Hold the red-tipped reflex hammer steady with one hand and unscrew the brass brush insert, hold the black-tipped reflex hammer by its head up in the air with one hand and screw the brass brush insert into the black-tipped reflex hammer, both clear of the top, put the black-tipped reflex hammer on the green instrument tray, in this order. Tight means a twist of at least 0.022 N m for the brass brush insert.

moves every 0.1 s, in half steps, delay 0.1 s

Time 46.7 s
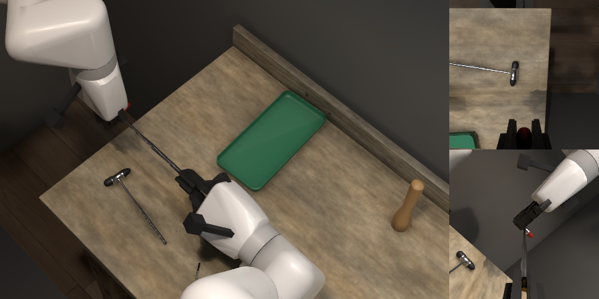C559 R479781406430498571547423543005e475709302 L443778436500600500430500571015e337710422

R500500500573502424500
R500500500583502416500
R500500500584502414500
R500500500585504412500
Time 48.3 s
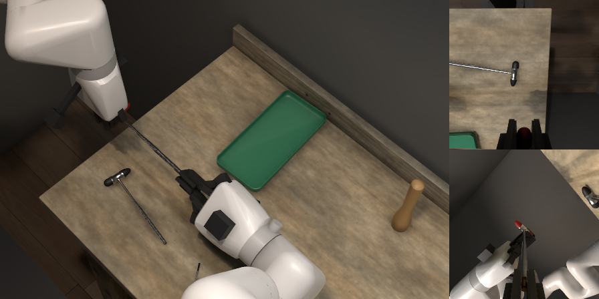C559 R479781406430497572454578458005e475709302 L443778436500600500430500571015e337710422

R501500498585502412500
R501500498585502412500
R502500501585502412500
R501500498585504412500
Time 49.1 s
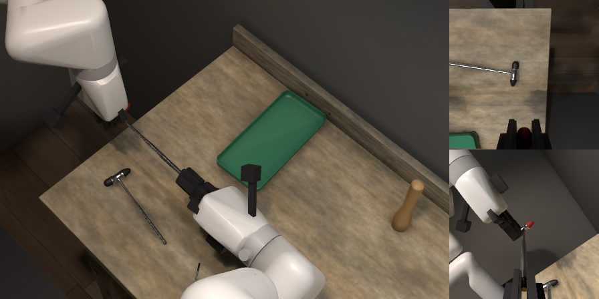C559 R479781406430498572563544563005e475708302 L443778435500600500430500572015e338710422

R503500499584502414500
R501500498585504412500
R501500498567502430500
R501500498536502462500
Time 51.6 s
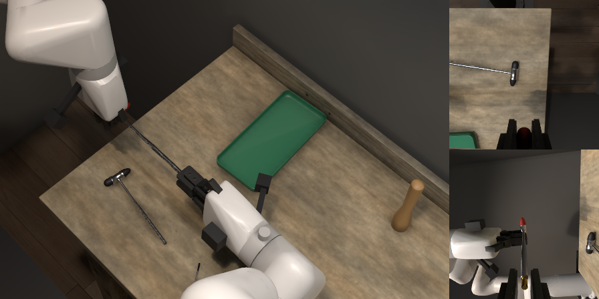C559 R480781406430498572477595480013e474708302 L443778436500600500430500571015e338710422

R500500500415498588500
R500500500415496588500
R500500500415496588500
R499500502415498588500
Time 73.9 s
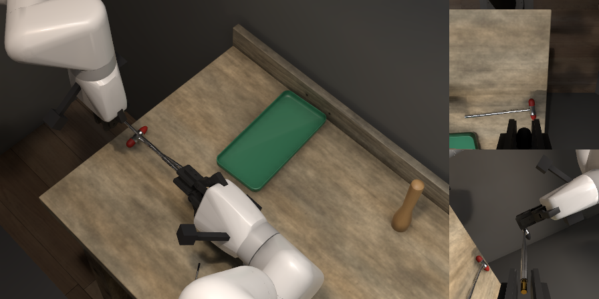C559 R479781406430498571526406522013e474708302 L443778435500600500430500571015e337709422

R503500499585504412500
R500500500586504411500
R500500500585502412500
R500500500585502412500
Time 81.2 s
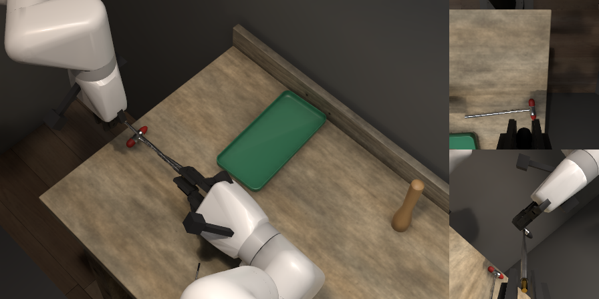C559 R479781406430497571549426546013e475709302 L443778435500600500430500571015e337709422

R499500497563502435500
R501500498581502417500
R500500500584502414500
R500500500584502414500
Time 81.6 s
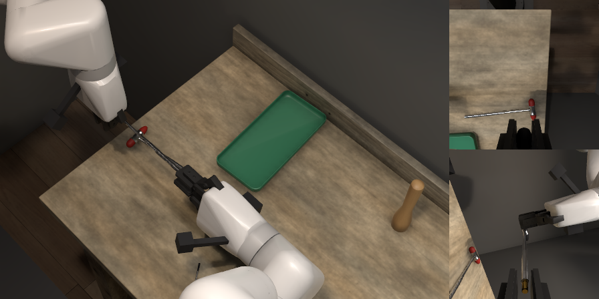C559 R479781406430498571511401508013e474708302 L443778435500600500430500571015e337709422

R500500500588502411500
R500500500587504413500
R502500501587504413500
R500500500585504412500
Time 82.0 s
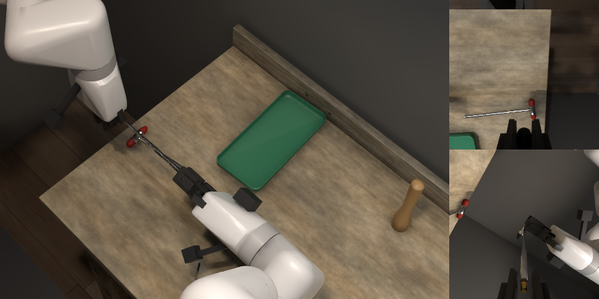C559 R479781406430497571450430448013e475709302 L443778435500600500430500571015e337709422

R500500500585502412500
R500500500586502411500
R500500500585502412500
R500500500584504414500
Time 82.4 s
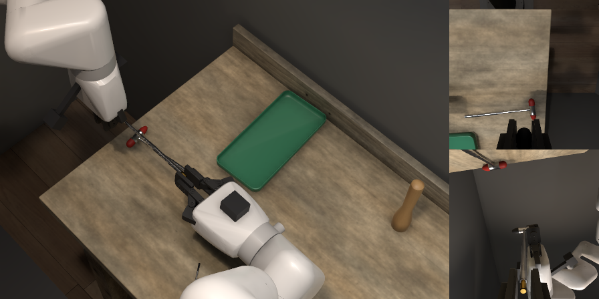C559 R479781406430498571429497430013e475709302 L443778435500600500430500571015e337709422

R500500500584502414500
R500500500585502412500
R500500500587502413500
R501500498587504413500
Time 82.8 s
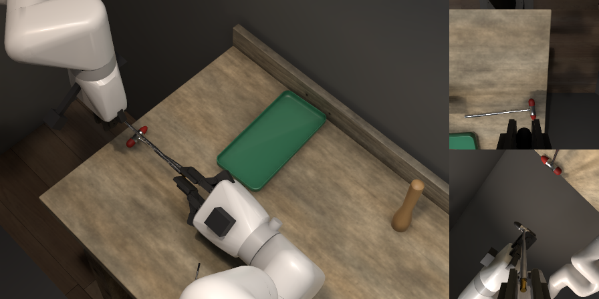C559 R479781406430498571455579458013e475709302 L443778435500600500430500571015e337709422

R501502498585504412500
R500500500585504412500
R500500500584502414500
R500500500584502414500
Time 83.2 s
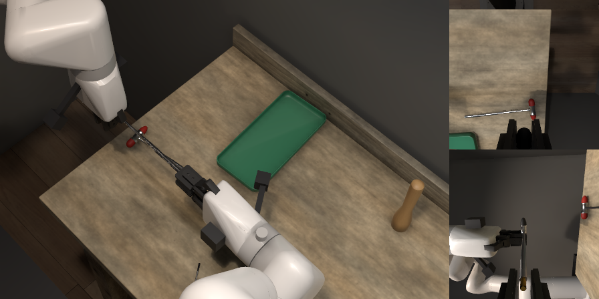C559 R479781406430498572503600506013e474708302 L443778435500600500430500571015e337709422

R500498500588502411500
R500500500588502411500
R500500500585502412500
R500500500585504412500
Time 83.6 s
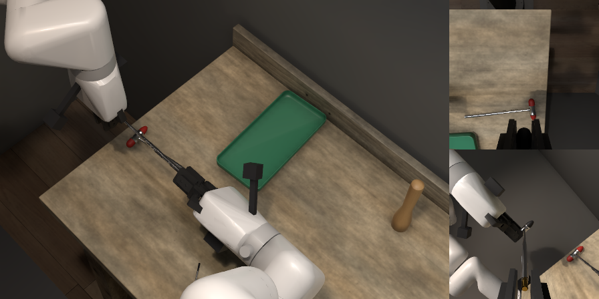C559 R479781406430497571555562556013e475709302 L443778435500600500430500571015e337709422

R500500500585504412500
R500502500585502412500
R500500500580502419500
R500500500553502446500
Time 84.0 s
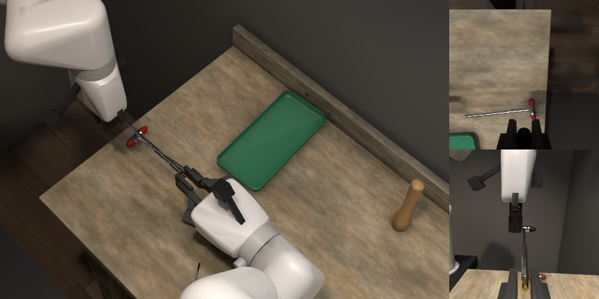C559 R479781406430498571571484569013e474708302 L443778435500600500430500571015e337709422

R500500500525500476500
R500500500504500495500
R500500500500500500487
hold
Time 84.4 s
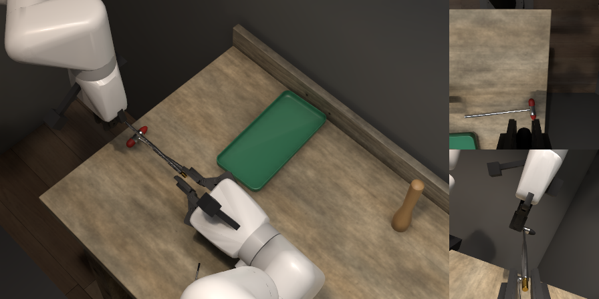C559 R479781406430498571566461564013e475709302 L443778435500600500430500571015e337709422

hold
hold
R500500500495500506500
R500500500468498533500
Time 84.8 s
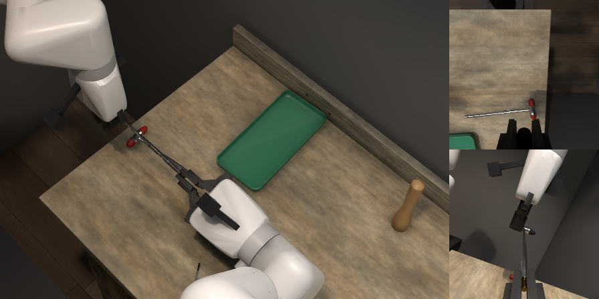C559 R479781406430498571566461564005e475708302 L443778435500600500430500571015e337709422

R500500500438498563500
R502500501418498582500
R500500500413498587500
R500500500415498588500
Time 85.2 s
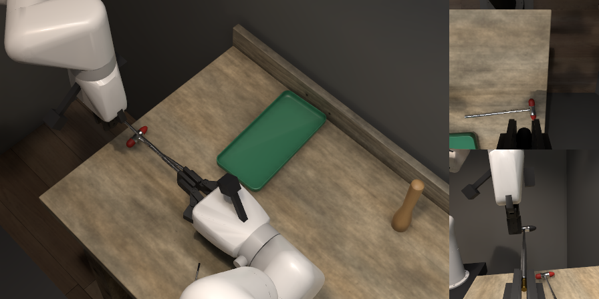C559 R479781406430498571568530567005e474708302 L443778435500600500430500571015e337709422

R500500500415498588500
R500500500414498589500
R500500500415496588500
R500500500415496588500
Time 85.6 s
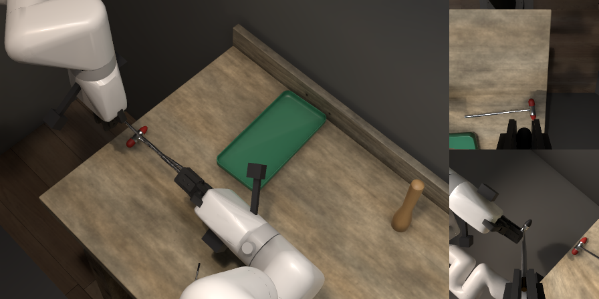C559 R479781406430497571528591531005e475709302 L443778435500600500430500571015e337709422

R500500500413498587500
R500500500414498585500
R500500500416498586500
R500500500415498588500
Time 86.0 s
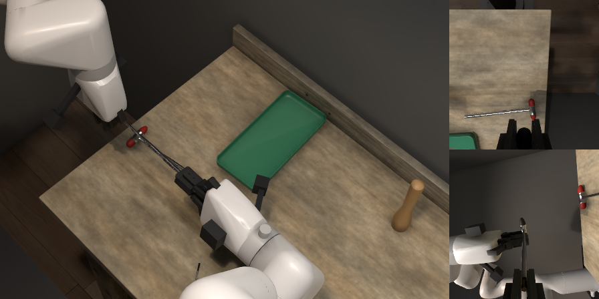C559 R479781406430498571478596481005e474708302 L443778435500600500430500571015e337709422

R500500500412498589500
R500500500413496587500
R500500500415496588500
R500500500414498589500
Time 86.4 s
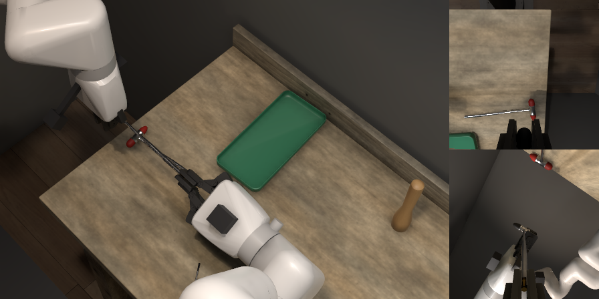C559 R479781406430498571435542437005e474708302 L443778435500600500430500571015e337709422

R500500500412498589500
R500500500413498587500
R500500500415496588500
R500500500416498586500
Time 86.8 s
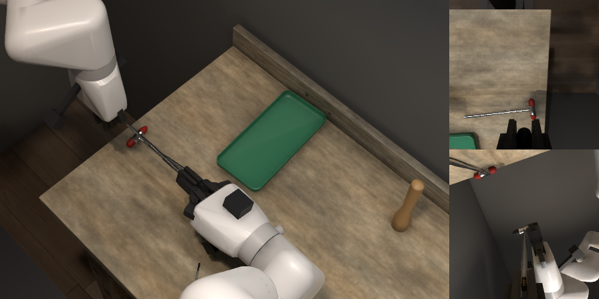C559 R479781406430498571439451438005e474708302 L443778435500600500430500571015e337709422

R499500502415498588500
R500500500413498587500
R499500502414498589500
R500500500414498589500
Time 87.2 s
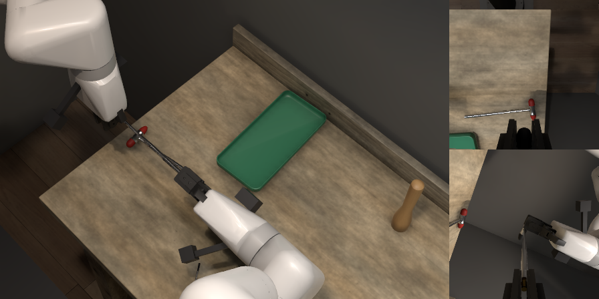C559 R479781406430498571478405476005e474708302 L443778435500600500430500571015e337709422

R500500500415496588500
R500500500416496586500
R499500502420498581500
R497500501447498554500
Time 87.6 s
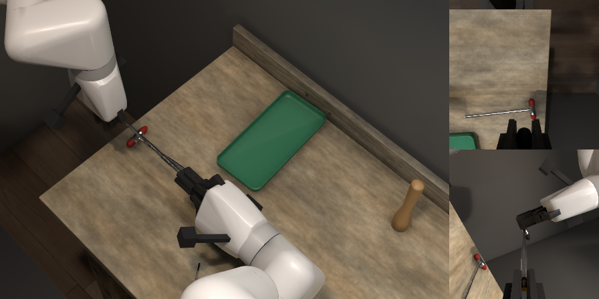C559 R479781406430497571536412532005e475709302 L443778435500600500430500571015e337709422

R498500499478500523500
R500500500496500505500
hold
hold
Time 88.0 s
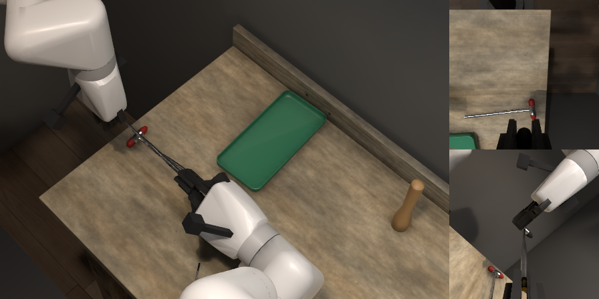C559 R479781406430497571550426546005e475709302 L443778435500600500430500571015e337709422

R500500500500500500510
R499500502500500500507
hold
hold
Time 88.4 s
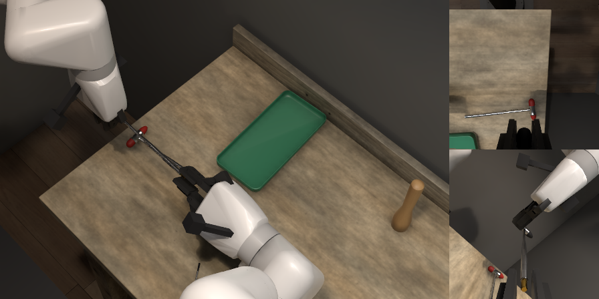C559 R479781406430497571550426546013e475709302 L443778435500600500430500571015e337709422

R501500498518500482500
R501500498549502450500
R501500498574502425500
R500500500584502414500
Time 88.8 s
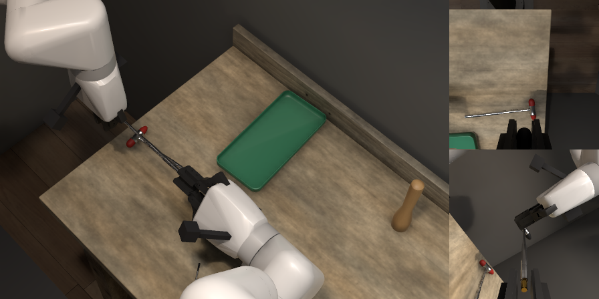C559 R479781406430497571532410528013e475709302 L443778435500600500430500571015e337709422

R500500500585502412500
R500500500585504412500
R500500500584504414500
R500500500585504412500
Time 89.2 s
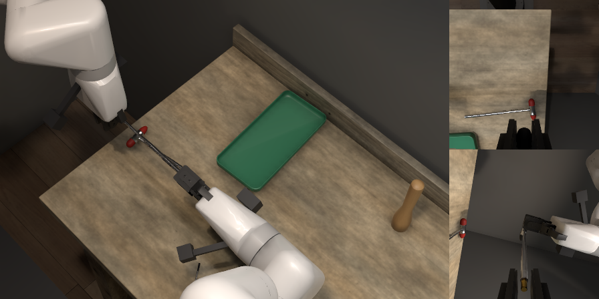C559 R479781406430498571475407472013e475709302 L443778435500600500430500571015e337709422

R500500500585502412500
R500498500585502412500
R500500500585502412500
R500500500587502413500
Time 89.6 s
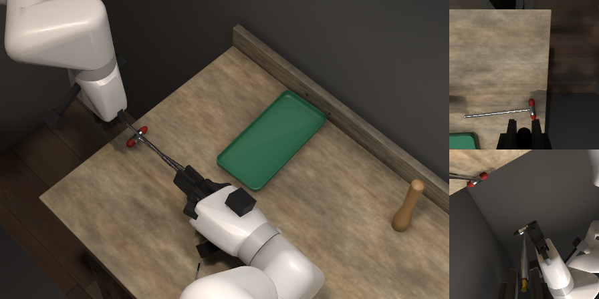C559 R479781406430498571431475432013e474708302 L443778435500600500430500571015e337709422

R500500500587502413500
R500500500585504412500
R500500500585504412500
R500500500585502412500
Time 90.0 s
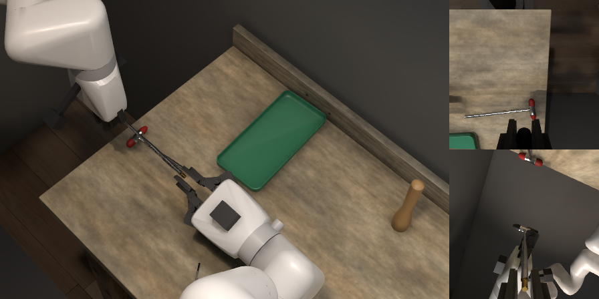C559 R479781406430498572440556443013e474708302 L443778435500600500430500571015e337709422

R500500500585502412500
R501498498587502413500
R501500498584502414500
R502502501585502412500
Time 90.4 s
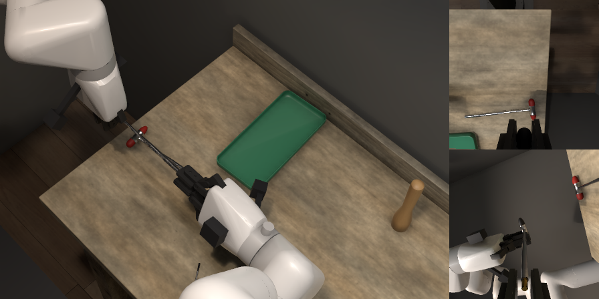C559 R479781406430498571488599492013e475709302 L443778435500600500430500571015e337709422

R500500500585504412500
R500500500587502413500
R498500499587502413500
R502500501584502414500
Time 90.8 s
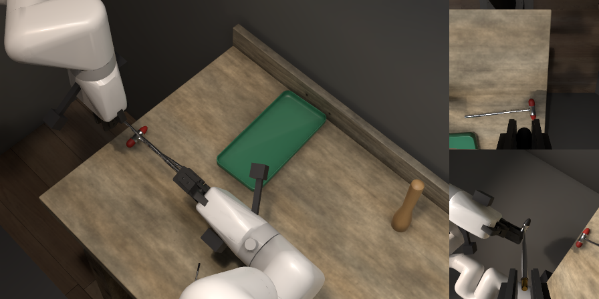C559 R479781406430498571538583540013e474708302 L443778435500600500430500571015e337709422

R500500500585504412500
R500500500585502412500
R498500499585502412500
R500500500584502414500
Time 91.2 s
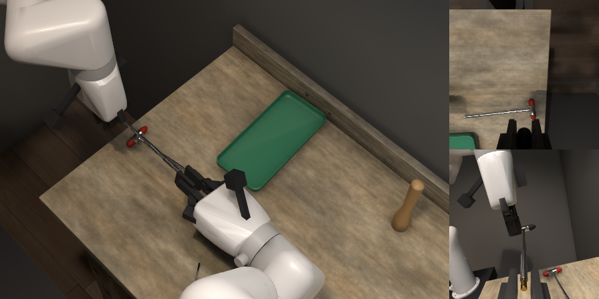C559 R479781406430498571571504570013e474708302 L443778435500600500430500571015e337709422

R500500500568502433500
R500500500538502463500
R500500500512500488500
R500500500501500498500
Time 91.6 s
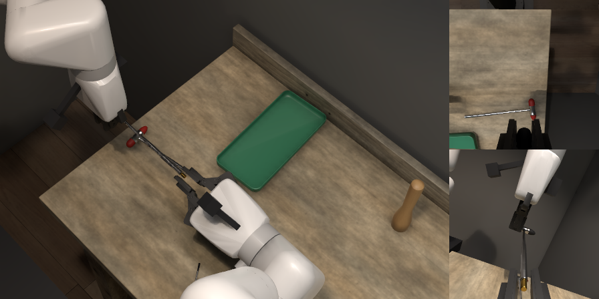C559 R479781406430497572567462564013e475709302 L443778435500600500430500571015e337709422

R500500500500500500487
R500500500
hold
hold
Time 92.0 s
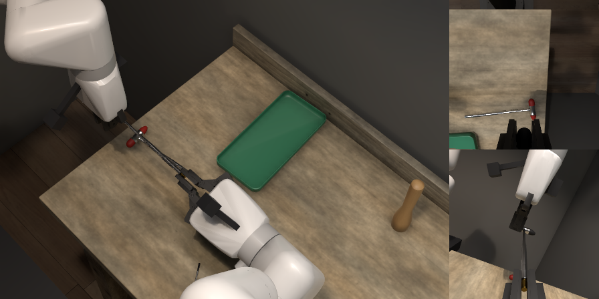C559 R479781406430497571567461564005e475709302 L443778435500600500430500571015e337709422

R500500500482500518500
R500500500451498550500
R500500500426498575500
R500500500416496586500
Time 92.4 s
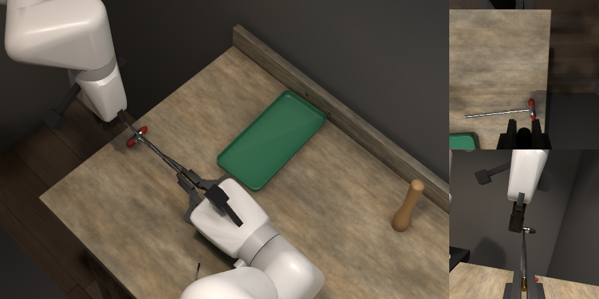C559 R479781406430497571571489569005e475709302 L443778435500600500430500571015e337709422

R500500500413496587500
R500500500412496589500
R500500500415498588500
R500500500415498588500
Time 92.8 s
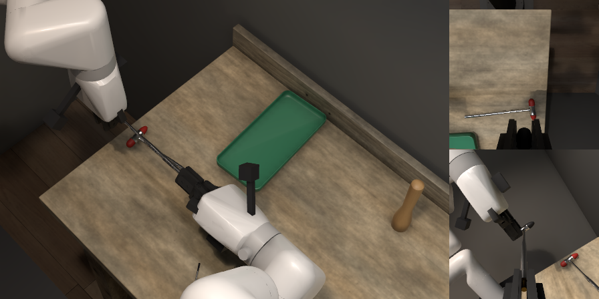C559 R479781406430498571547574548005e475709302 L443778435500600500430500571015e337709422

R498500499415498588500
R500500500416496586500
R498500499416496586500
R500500500413496587500
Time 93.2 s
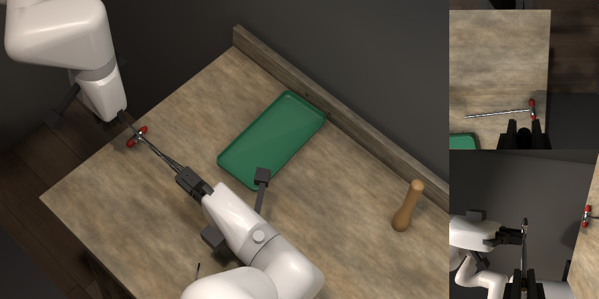C559 R479781406430497571492600495005e475709302 L443778435500600500430500571015e337709422

R500500500413498587500
R500500500413498587500
R500500500415498588500
R500500500415498588500
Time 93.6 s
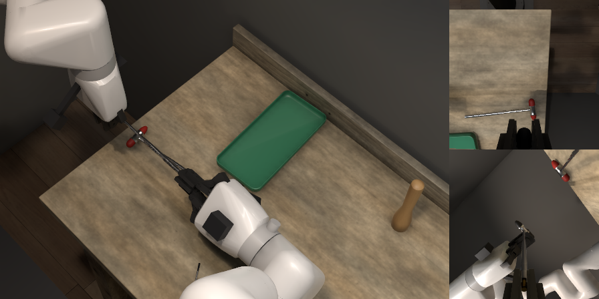C559 R479781406430498571442559445005e474708302 L443778435500600500430500571015e337709422

R500500500415498588500
R500500500412496589500
R500500500415496588500
R499498502415498588500
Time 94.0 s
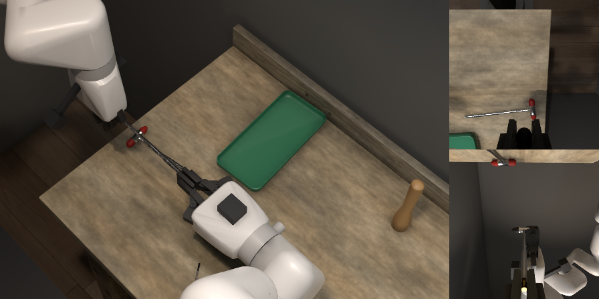C559 R479781406430498571429490430005e475709302 L443778435500600500430500571015e337709422

R500500500413498587500
R500500500412498589500
R500500500415498588500
R500500500414498589500
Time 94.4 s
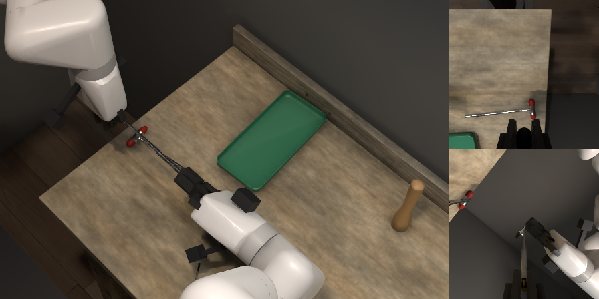C559 R479781406430498571465414463005e474708302 L443778435500600500430500571015e337709422

R500500500415498588500
R499500502413496587500
R499500502415496588500
R499500502415498588500
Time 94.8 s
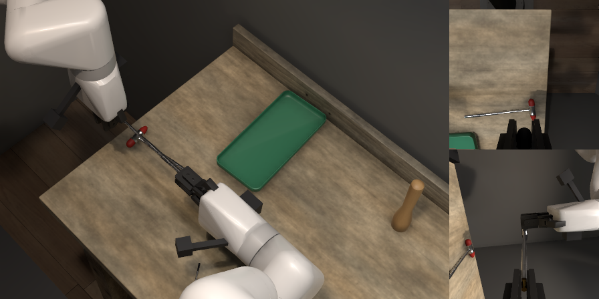C559 R479781406430498571515402512005e474708302 L443778435500600500430500571015e337709422

R500500500431498569500
R500500500461498539500
hold
hold
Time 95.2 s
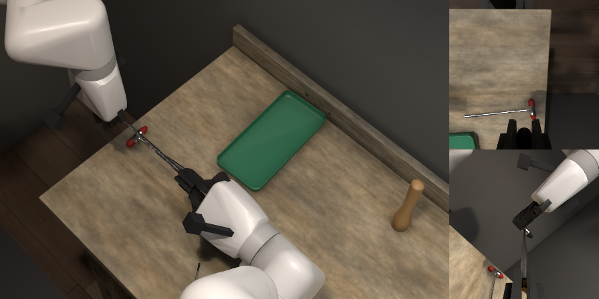C559 R479781406430498571550427546005e475709302 L443778435500600500430500571015e337709422

hold
R500500500500500500510
R500500500500500500507
hold
hold
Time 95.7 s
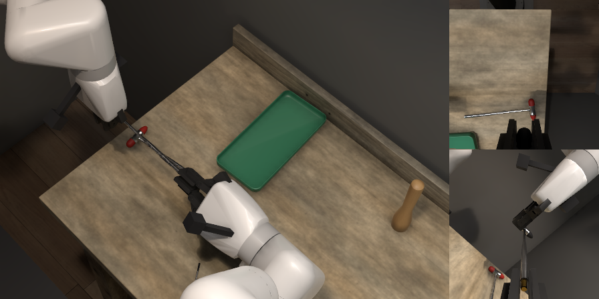C559 R479781406430498571550427546013e475709302 L443778435500600500430500571015e337709422

R500500500505500494500
R500500500532502467500
R500498500563502435500
R498500499582502418500
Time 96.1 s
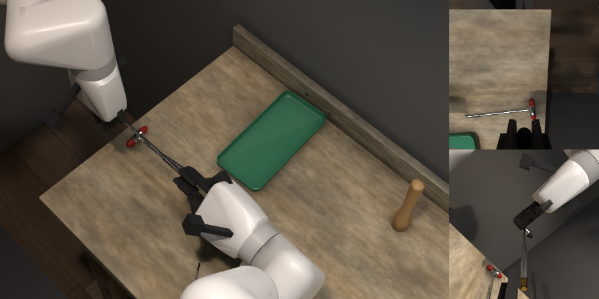C559 R479781406430498571539415536013e475709302 L443778435500600500430500571015e337709422

R500500500587502413500
R500500500585504412500
R500500500585504412500
R500500500585502412500
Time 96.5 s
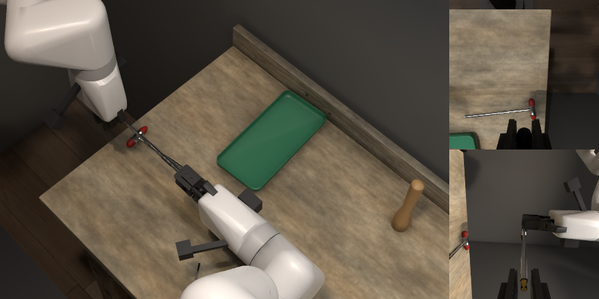C559 R479781406430498572482404479013e474708302 L443778435500600500430500571015e337709422

R500502500585502412500
R500498500587502413500
R500500500587502413500
R500500500585502412500
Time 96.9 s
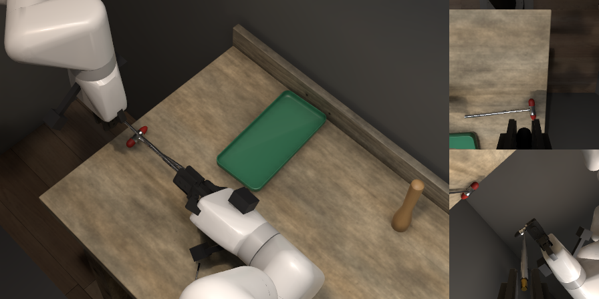C559 R479781406430497571437456436013e475709302 L443778435500600500430500571015e337709422

R501500498585504412500
R501500498584504414500
R500500500584502414500
R502500501585502412500
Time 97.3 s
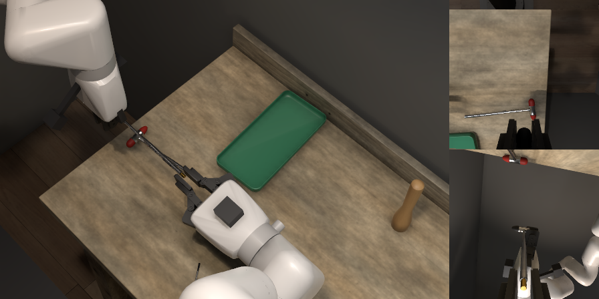C559 R479781406430498571433536435013e474708302 L443778435500600500430500571015e337709422

R500500500588502411500
R500500500587502413500
R500500500587502413500
R500500500585504412500
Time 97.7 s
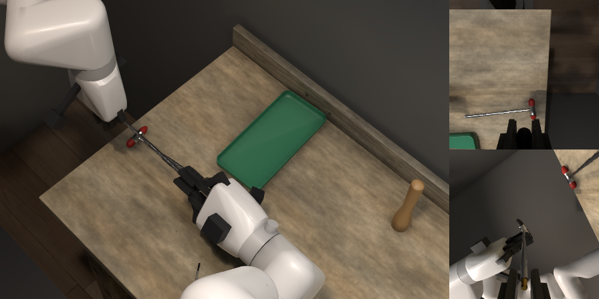C559 R479781406430498571474594477013e475709302 L443778435500600500430500571015e337709422

R500502500584504414500
R498500499585502412500
R500500500585502412500
R500498500588502411500
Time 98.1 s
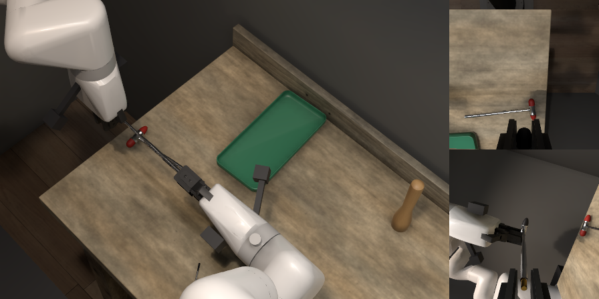C559 R479781406430498571524593527013e475709302 L443778435500600500430500571015e337709422

R500500500586502415500
R500500500584502414500
R500500500585504412500
R500500500585504412500
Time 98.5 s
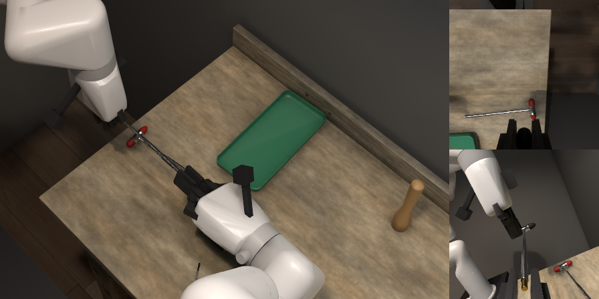C559 R479781406430498571566535566013e475709302 L443778435500600500430500571015e337709422

R500502500580502419500
R500500500553500446500
R500500500523500476500
hold
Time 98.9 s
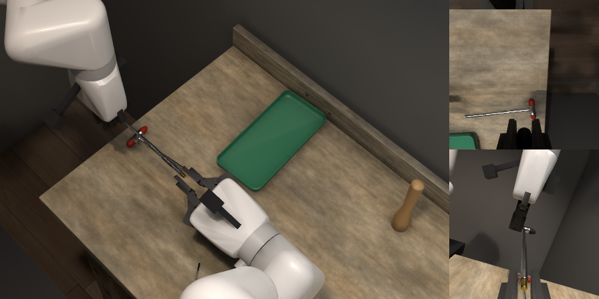C559 R479781406430498571567464565013e475709302 L443778435500600500430500571015e337709422

R500500500500500500487
R500500500
hold
hold
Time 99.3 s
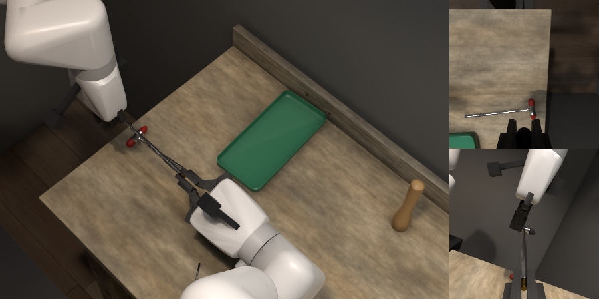C559 R479781406430498571566461564005e475709302 L443778435500600500430500571015e337709422

R500500500495500506500
R500500500468500533500
R500500500438498563500
R500500500419498583500
